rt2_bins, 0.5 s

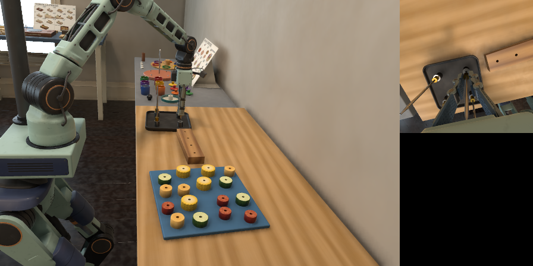R 468 339 85, 0 0 -100, -1 -100 0, 15. Base. Camera 278 -940 578, 20 89 -42, 98 -17 9

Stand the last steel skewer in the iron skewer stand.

0 128 128 109 128 128 128 238 128 128 128
